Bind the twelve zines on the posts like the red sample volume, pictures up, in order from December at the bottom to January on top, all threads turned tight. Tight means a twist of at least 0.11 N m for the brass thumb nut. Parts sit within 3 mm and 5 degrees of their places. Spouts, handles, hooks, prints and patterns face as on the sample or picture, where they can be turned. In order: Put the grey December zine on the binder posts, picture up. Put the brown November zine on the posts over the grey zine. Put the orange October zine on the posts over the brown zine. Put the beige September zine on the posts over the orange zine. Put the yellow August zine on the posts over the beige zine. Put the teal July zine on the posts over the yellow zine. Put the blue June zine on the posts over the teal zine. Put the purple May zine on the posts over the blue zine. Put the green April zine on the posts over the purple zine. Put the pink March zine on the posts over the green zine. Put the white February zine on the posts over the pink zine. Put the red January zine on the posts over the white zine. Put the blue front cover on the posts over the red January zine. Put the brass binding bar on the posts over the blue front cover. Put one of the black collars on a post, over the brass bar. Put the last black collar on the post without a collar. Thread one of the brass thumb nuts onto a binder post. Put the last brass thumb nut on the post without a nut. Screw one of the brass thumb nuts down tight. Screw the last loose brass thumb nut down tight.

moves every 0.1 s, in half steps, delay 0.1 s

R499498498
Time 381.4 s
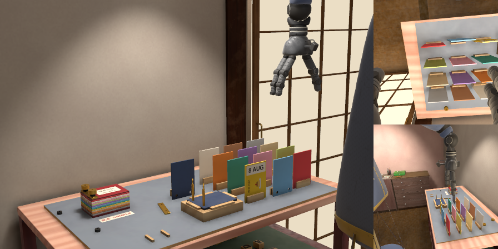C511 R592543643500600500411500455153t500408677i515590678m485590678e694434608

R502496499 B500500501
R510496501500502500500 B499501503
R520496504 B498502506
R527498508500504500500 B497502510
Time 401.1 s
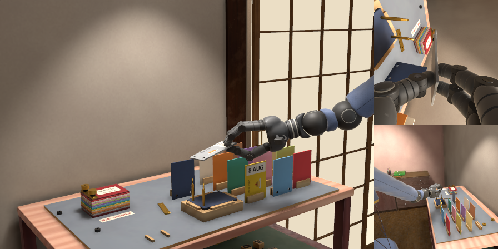C511 R530584592402520502480402495000t500489676i515509677m485509678e692495575

R491558474503484518500
R494536486501490511500
R498516491
hold
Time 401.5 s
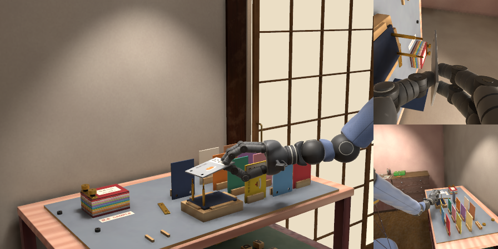C511 R528595587401508492492401492000t500489676i515509677m485509678e685504582

R501496498500500500500
hold
hold
hold
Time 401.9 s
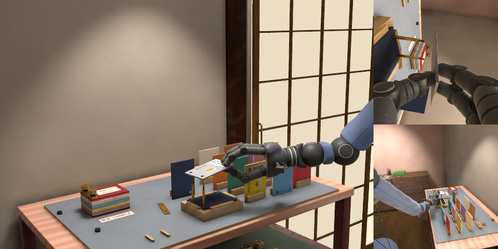C511 R528595587401508492492401492000t500489676i515509677m485509678e685504582

hold
R506516502503504503500
R510532503505506506500
R508532502
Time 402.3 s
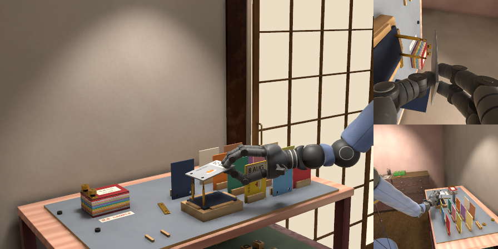C511 R529598588400507494494401490000t500489676i515509677m485509678e683506584

R502526501e488526511
R501528498e486526512
R499534496e471524519
R499532498504500495500e477510514
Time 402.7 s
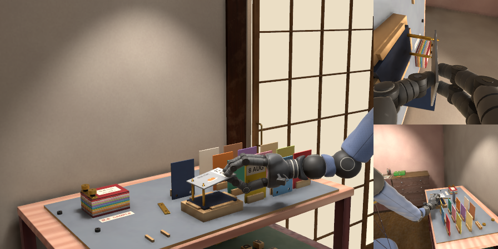C511 R529605588400506494495401490000t500489676i515509677m485509678e680511587

R497528497508502488500
R497518495511502484500
R497516495511500484500
R499508498
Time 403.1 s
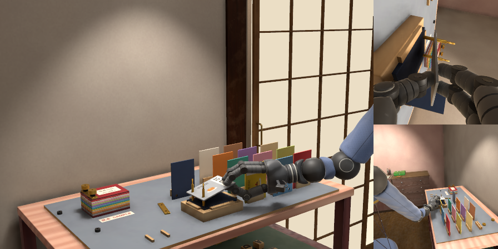C511 R529611588401516496485402483000t500489676i515509677m485509678e679508587

hold
hold
hold
R501500496t500516493i500488495m500486494
R501502496t500505498i500496498m500495498
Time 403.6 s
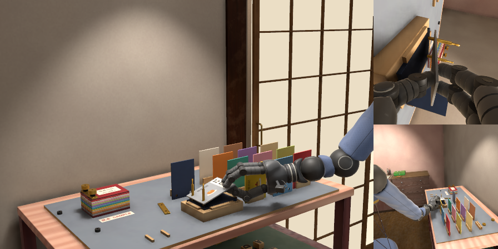C511 R529611588402517496484403483000t500489676i515509677m485509678e679508587

R501500498t500499500i500501500m500501500
Rt500498500i500502500m500502500
R504496501501502498500t500497500i500503500m500503500
R509496505501504496500t500496500i500504500m500504500
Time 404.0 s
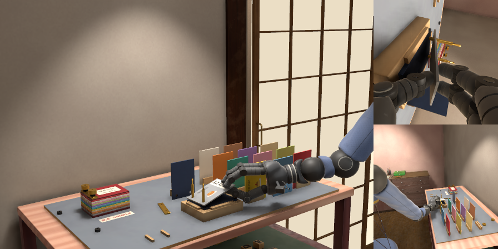C511 R529612588402518497483403483005t500485676i515513678m485511678e679508587

R514500508502506494500t500495500i500505500m500506500
R516504511500508494500
R517504511500510494500i500502500
R516504511500510494500
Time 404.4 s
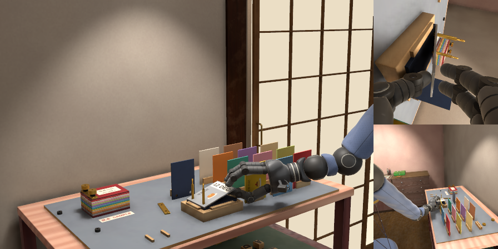C511 R532613591403522503478404484013t500481676i515517678m485517678e681506585

R512502510500508494500
R508500507500506494500
R509500505500506494500
R510498503501506496500t500498500i500503500m500503500
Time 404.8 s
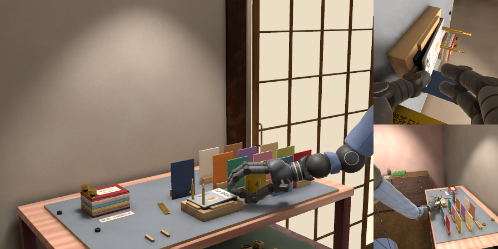C511 R534614592404526507473405485014t500481676i515517678m485517678e683503584

R518486497501504496500
R524468490499504496500
R519434493496512486500
R508406500494520477500
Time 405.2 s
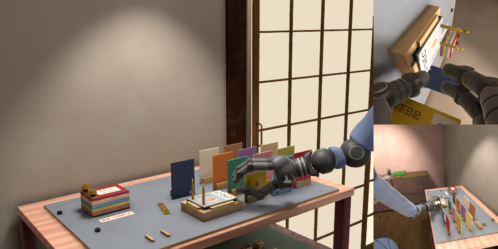C511 R538607592406531511468406488018t500479677i515519678m485519678e689496578

R500394508493524473500e542402437
R496400513494526471500
R495416524492528471500
R494432534492528471500
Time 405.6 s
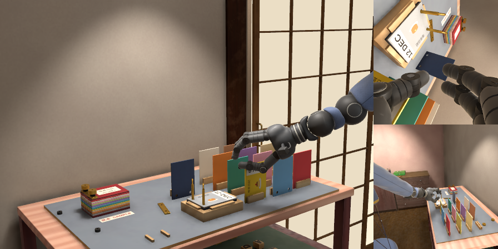C511 R538588596417550526448414501019t500479677i515520678m485520678e694474566

R491452545492526471500
R490466553494526471500
R490482562494528471500
R491490566494528471500
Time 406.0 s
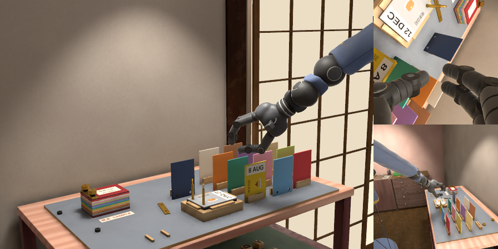C511 R538581607436567538433427516019t500479677i515520678m485520678e681458565

R490496568492528471500
R490498568492528471500
R490498570492528471500e391476536
R490498568494528471500e390486538
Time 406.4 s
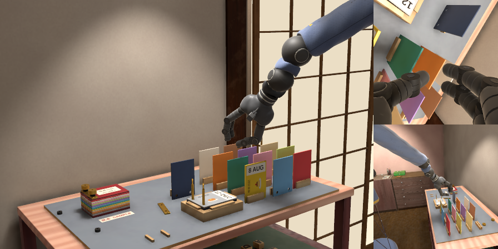C511 R536581623459580543425444534019t500479677i515520678m485520678e661450571

R493500567494526471500e403512544
R494500563493524473500e408522543
R495500559495524475500
R496498555497522476500
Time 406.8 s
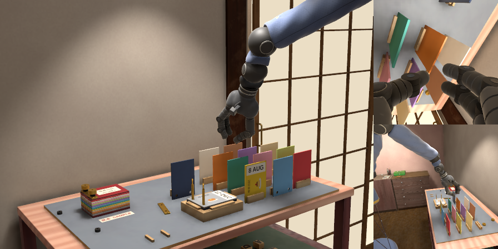C511 R535581637483588544423460550019t500479677i515520678m485520678e642451579

R495498551497520476500
R496498549496520478500
R496500547496518480500
R496500547495518482500e408510514
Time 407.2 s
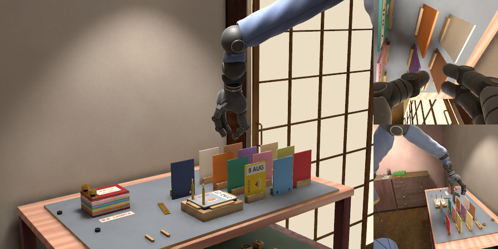C511 R534581647504591542426474562019t500479677i515520678m485520678e624453583

R497498545497518482500
R496498543497516482500
R496500541497516482500
R497506539497516482500
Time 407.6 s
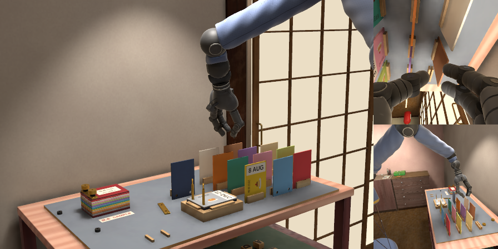C511 R533582657521591537432486572019t500479677i515520678m485520678e605454584

R498514535496514484500
R499520531496514484500
R500522529498514485500
R497528524498512487500
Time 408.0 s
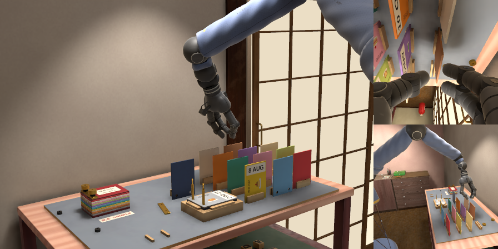C511 R533586664535588531439496579019t500479677i515520678m485520678e586459584

R499530518499510489500
R500520508500506494500
hold
hold
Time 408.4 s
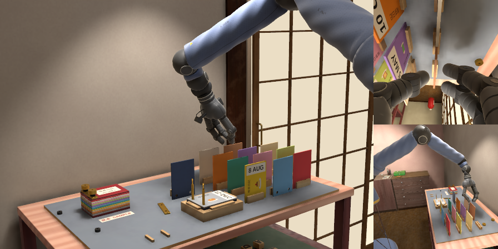C511 R533591667541587528443500582019t500479677i515520678m485520678e576464584

hold
hold
hold
hold
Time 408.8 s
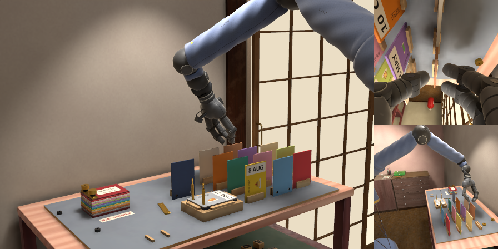C511 R533591667541587529443500582019t500479677i515520678m485520678e576464584

R502496499
R502496499
hold
hold
R501506496
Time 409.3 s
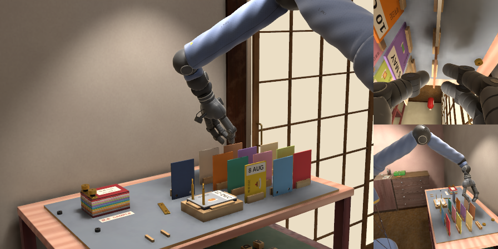C511 R533591667541587529443500582019t500479677i515520678m485520678e576464584

R501518496
R503532497
R503538497t500504500i500496500m500495500
R503534497t500505500
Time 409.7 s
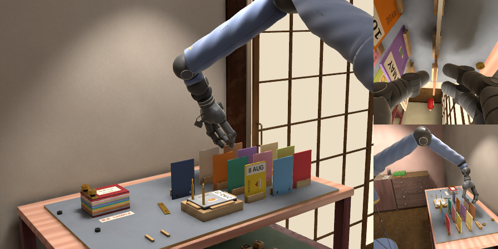C511 R533598667541587529443500582018t500479677i515519678m485519678e575467586

R503524497t500505500i500496500m500495500
R503510497t500505500i500496500m500494500
Rt500505500i500496500m500495500
Rt500505500i500496500m500494500
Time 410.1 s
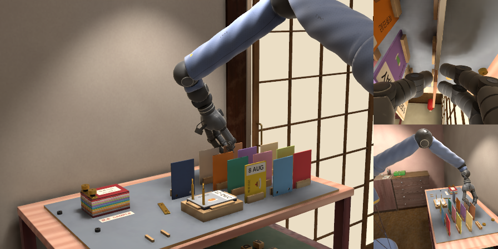C511 R533601667541587529443500582005t500486677i515514678m485512678e575469587

Rt500505500i500495500m500494500
Rt500499500i500495500m500499499
R502494499t500499500i500499500
R503480497t500510496i500495498m500492497
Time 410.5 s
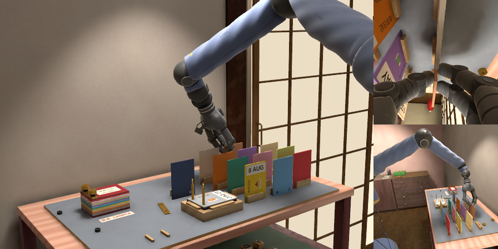C511 R533601667541587529443500582003t500486677i515511678m485511678e575469587

R503462497t500519491i500490495m500486494e490490491
R501436496t500525487i500484492m500481492
R501416496501498502500e493456475
R501400496501496504500e498438466
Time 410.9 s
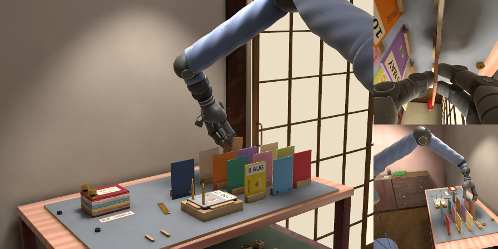C511 R533590667540587529442499582000t500489676i515510677m485509678e577462583

R503390497501496504500t500522489e509442469
R503388497501496504500e520450475
R501392496502496507500e524452474
R502404486503492511500e540446472
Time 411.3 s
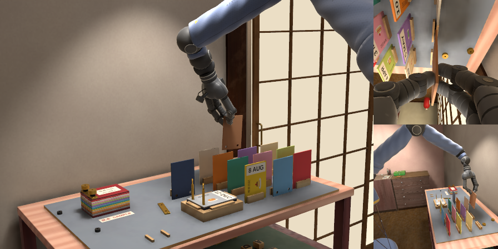C511 R533568667535588531440496580000t500489676i515510677m485509678e583447576

R501414475504488514500e564448475
R504438466505484518500e581454480
R504470457504482522500e586458478
R502496451503480524500e585460475
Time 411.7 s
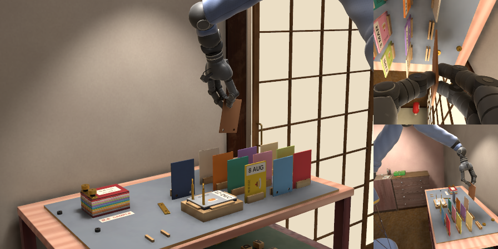C511 R533556661520591537433485572000t500489676i515510677m485509678e600435569

R501508448505480525500e591474483
R503512449505480526500e604496500
R503516449505480526500e614516509
R503516449505480526500e615526513
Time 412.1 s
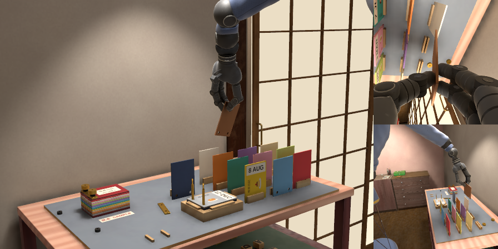C511 R532559651497591542427470561000t500489676i515510677m485509678e622431566

R501516446505478526500e613534513
R502514444505478526500e614536511
R503516442505478526500e610542508
R502518444504478528500e608546507
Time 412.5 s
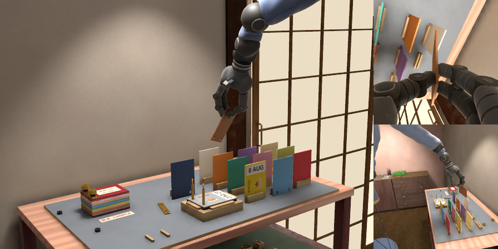C511 R532563640474586544426453548000t500489676i515510677m485509678e645437567

R502520444504476528500e605552504
R503518442505476531500e604556502
R503518440505476531500e600560501
R503518442505476531500e592562500
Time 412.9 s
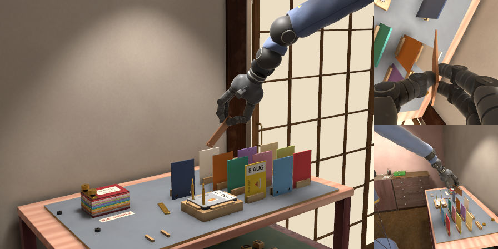C511 R531567628450576540430436533000t500489676i515510677m485509678e666447566

R503520442505476531500e585566500
R503522442505474531500e579568501
R501522442506474529500e570570502
R500522444506476529500e561574506
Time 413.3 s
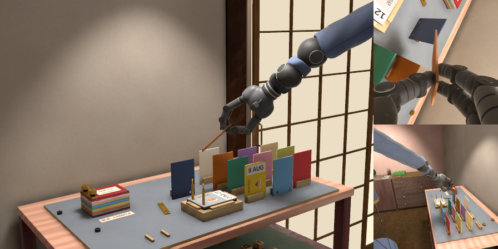C511 R531572616428562533441421518000t500489676i515510677m485509678e683460566

R500522444505476531500e552574509
R502520444505474531500e538568511
R501522446505474531500e520558518
R500524446505476531500e507560525
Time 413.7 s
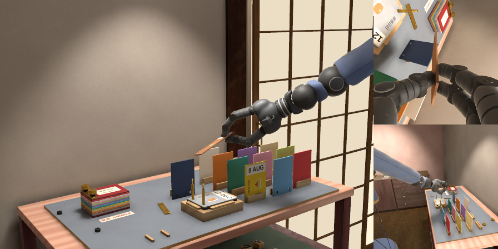C511 R530576604412543521457410506000t500489676i515510677m485509678e691472567

R498528445506476529500
R499536448508476529500
R497548453507476531500
R497566460505476531500
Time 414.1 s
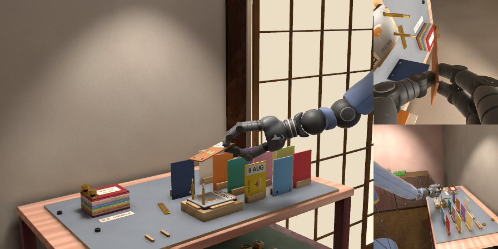C511 R529585592402520505480402494000t500489676i515510677m485509678e690487574

R497572468505478526500
R498562479505482518500
R498542487503490511500
R500520492500496506500
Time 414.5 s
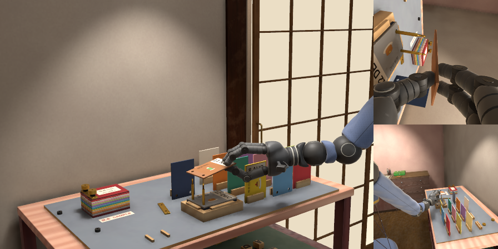C511 R529596588400508495492401490000t500489676i515510677m485509678e682501584

hold
hold
hold
hold
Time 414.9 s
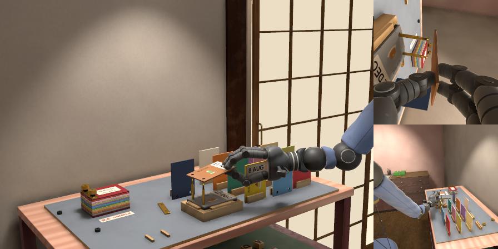C511 R529597588400507494494401491000t500489676i515510677m485509678e681503585

R501506498502502501500
R499512498504504501500
R499516498501504502500
R499520498
R501528498
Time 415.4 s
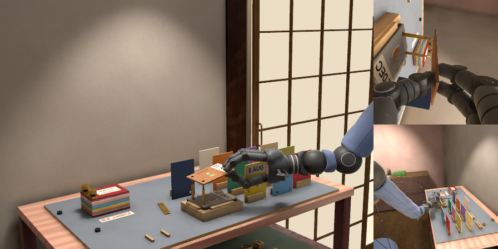C511 R529600588400506496494401490000t500489676i515510677m485509678e678506587

R501532498502500499500e481526513
R499530496504500493500
R499524496507500490500
R497518495510500486500i500483492
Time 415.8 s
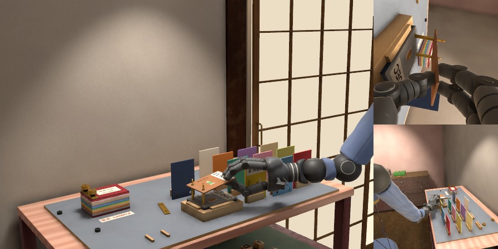C511 R529607588400509496491401488000t500489676i515510677m485509678e676508588

R497514495510500486500
R499506498507500490500
hold
hold
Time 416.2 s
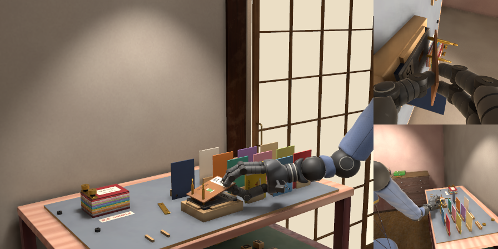C511 R529610587401517497484403482000t500489676i515510677m485509678e676505588

hold
R499500498t500517492i500487494m500487494
R501502498t500506497i500496498m500495498
Rt500499500i500501500m500501500
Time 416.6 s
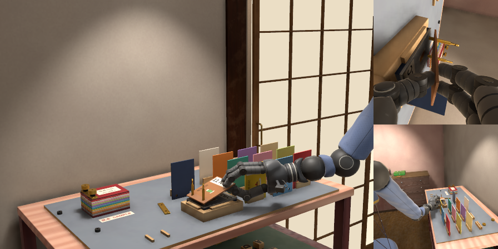C511 R529611587402517497484403482000t500489676i515510678m485510678e676505588

Rt500498500i500502500m500502500
R504498501501502498500t500497500i500503500m500503500
R507500504499504496500t500496500i500504500m500504500
R512502508499508496500t500495500i500505500m500506500
